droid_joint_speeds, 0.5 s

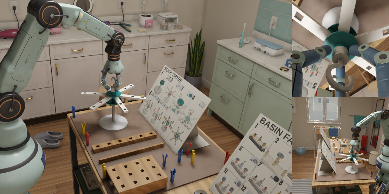R joints -15 22 97 -1 58 -84, 486 127 227, 0 0 -100, -17 99 0, 35, tips 0 -26 147, 22 13 146, -22 13 146. Torso joints 320. Base. Camera 5 -1126 910, 41 78 -48, 90 -44 6

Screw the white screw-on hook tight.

[0.00, -0.01, 0.02, 0.00, -0.02, -2.23, 0.81, 0.000, 0.009, 0.000, -0.007, -0.002, 0.000, 0.008, -0.004, 0.000, 0.000, 0.000, 0.000, 0.000]
